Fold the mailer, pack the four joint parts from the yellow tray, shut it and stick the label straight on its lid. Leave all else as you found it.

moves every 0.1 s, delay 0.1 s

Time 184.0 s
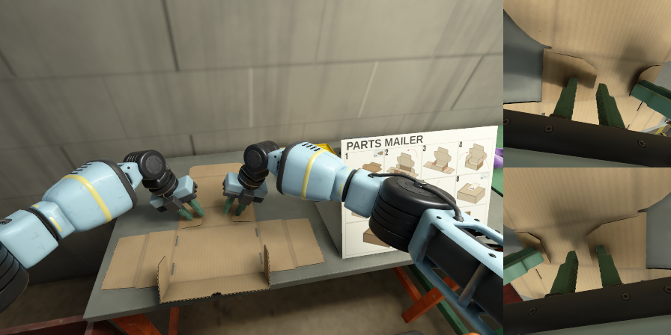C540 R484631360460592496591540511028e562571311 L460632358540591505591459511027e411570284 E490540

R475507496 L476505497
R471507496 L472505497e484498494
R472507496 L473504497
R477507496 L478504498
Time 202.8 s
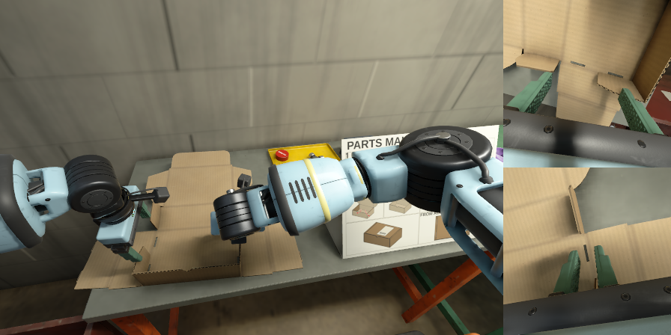C540 R491623342496585552600500509028e567550314 L436615330498598520509520403094e380548268 E490540

hold
hold
R499500503496500499500 L499508498503500501500
R499500506489500499500 L499507497506500501500
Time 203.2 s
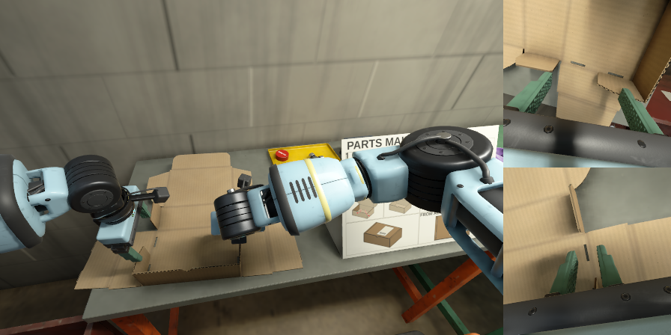C540 R491623342495586551600500509028e567550314 L436615330498598521509521403094e380548268 E490540

R498498511481501498500 L499506497509500501500
R498497516474501497500 L499505497510500501500
R497496517471500498500 L499505497509500501500e493501492
R498497514474499498500 L499506497507500501500e495501494
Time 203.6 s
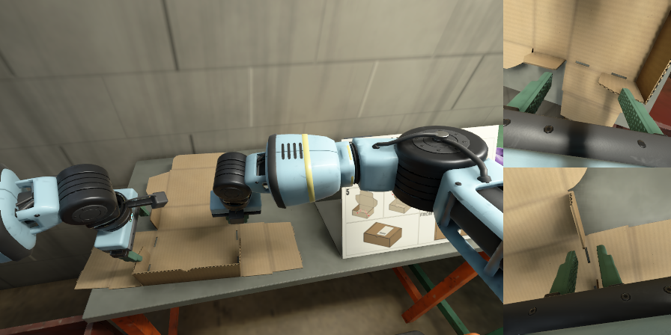C540 R491622347499597523600499508028e565550314 L436613330497595532509532406094e378548266 E490540

R498498511478499498500 L499507497506500501500e496503495
R498499511480500498500 L499507497505500500500
R498498511483500499500 L499507497504500500500
R499499509486500499500
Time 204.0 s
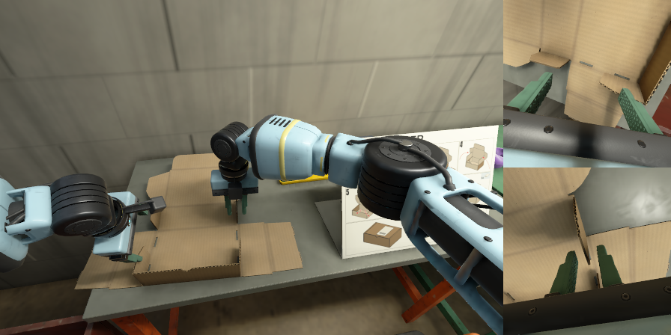C540 R490621352501599489600500509028e553553313 L436613329497592539509539408093e376547264 E490540

R500499507489500499500
R500499504493500499500
hold
hold
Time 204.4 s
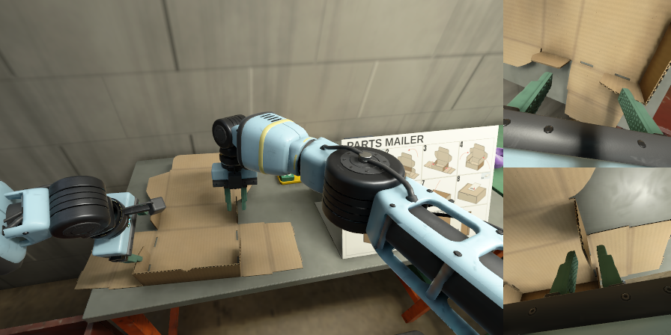C540 R490620354502597475600500510028e538556310 L436612329497592539509540409093e376547264 E490540

L499509498
hold
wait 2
R500501500
hold
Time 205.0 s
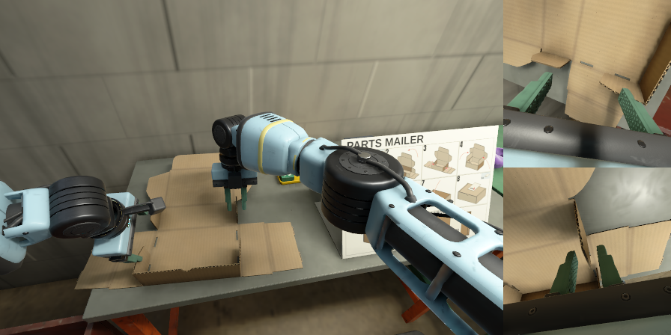C540 R490620354502597476600500509028e538556310 L436612329497592539509540409093e376547264 E490540

hold
R499505510505500500492
R498509518509501501472
R498508513507501501500
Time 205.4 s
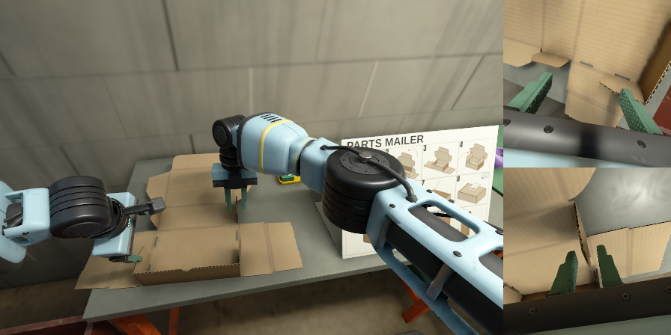C540 R490621356502598479600500509023e538556310 L436612329497592539509540409093e376547264 E490540

hold
hold
hold
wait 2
R501500500504500499500
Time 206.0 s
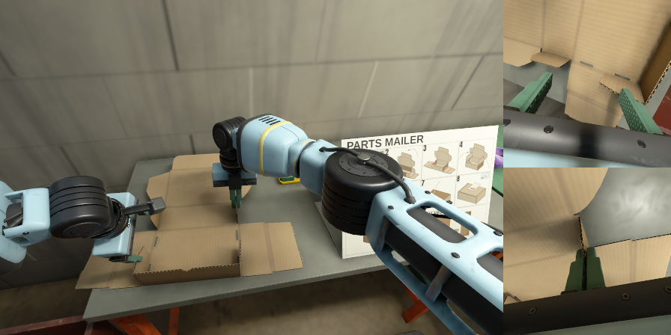C540 R489623359501599484600501509003e538557310 L436612329497592539509540409093e376547264 E490540

R502499496507500500500
R502498493508500500500e533490509
R502498490508500501500
R501498487509500501500
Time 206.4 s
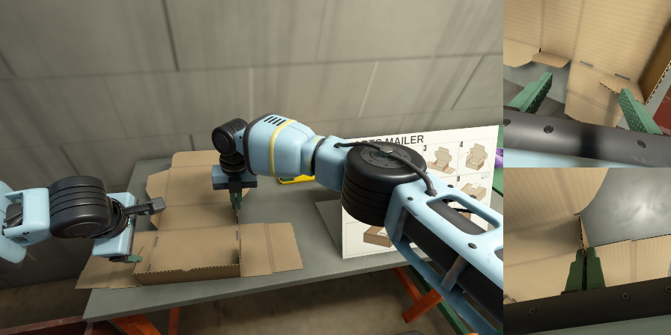C540 R489622357501600492600500509003e547554312 L436612329497592539509539409093e376547264 E490540

R501499485509500501500
R500500484509499501500
R500502485510499501500
R500504485511499501500
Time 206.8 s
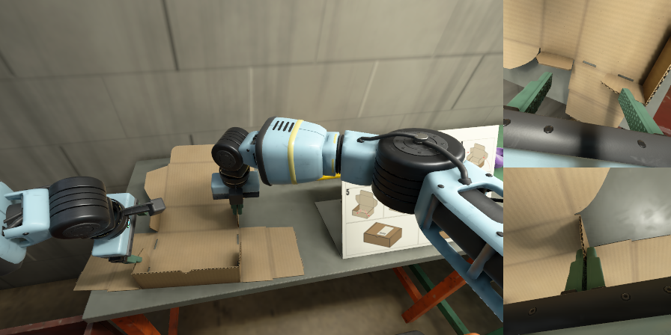C540 R490621352500600508600500508003e559551314 L436613329496592539508539408094e376548264 E490540

R501507484510498501500
R500510484508498501500
R500514484507499500500e505500500
R500517485507499500500
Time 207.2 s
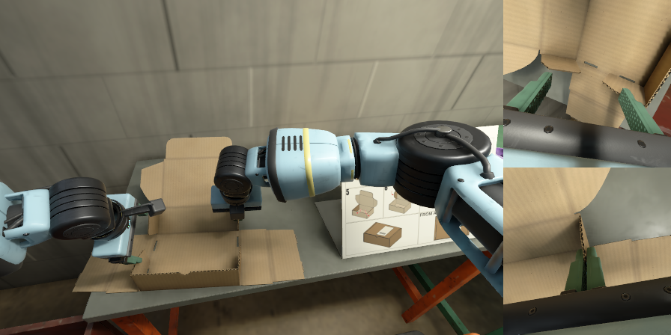C540 R491621347497596527600500508003e565548314 L436613329496592539508539408094e376548264 E490540

R501519486506498500500
R501521489505498500500
R500521492503498500500
R500518496501498499500
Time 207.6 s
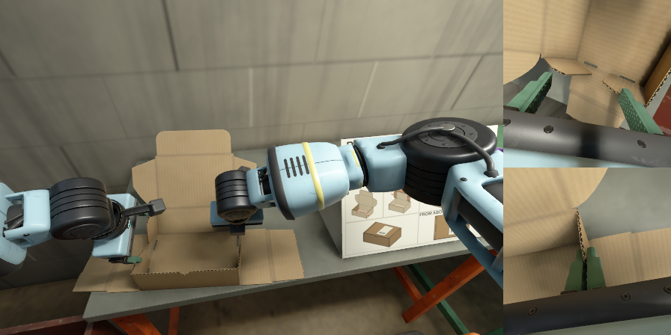C540 R491623342497592540600501507003e566548315 L436613329496592540508540409094e376548264 E490540

hold
hold
R500514502
R500513502498499500500
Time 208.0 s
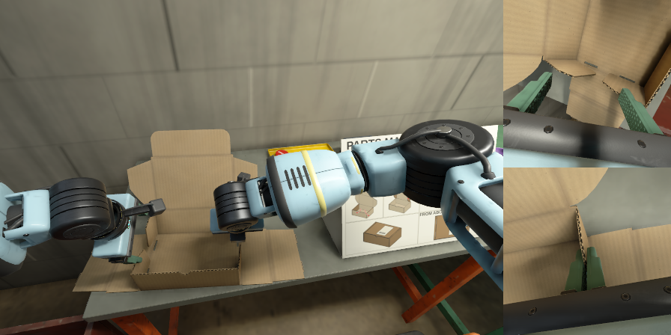C540 R491624341496590543600500508003e566548315 L436613329496592540508540409094e376548264 E490540

R500511501502500500500 L499508500498502500500
R500509499506500500500 L500509499496504500500
R499508498509499500500 L499510499494503500500
R500507498510499500500e495504499 L498510498493501499500
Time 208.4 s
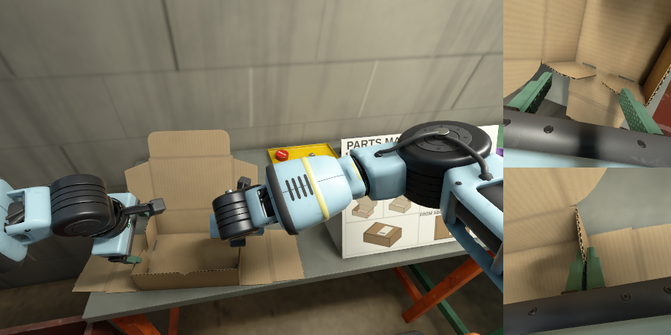C540 R491624339496587549600500508003e565549314 L436613329498593536505536407094e376547264 E490540

R500507498510500500500e494504499 L498511497492501499500
R500507498510500500500e493504500 L498511496491501500500
R500507498509500500500e493507500 L499511496492500501500
R500506498507500500500 L499511497494500500500
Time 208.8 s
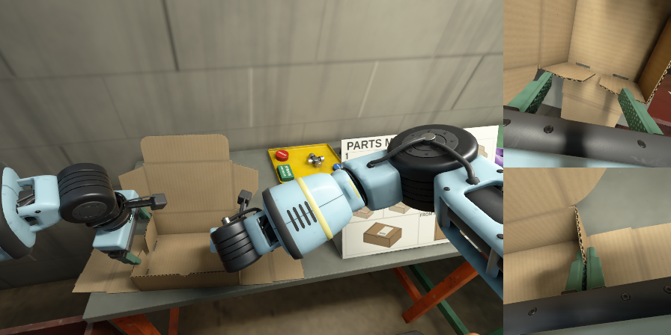C540 R491626338495577563600500508003e563550314 L436615329499597524505524403094e378547266 E490540

hold
R500504500501499499500
L499508497
R500504501499500499500
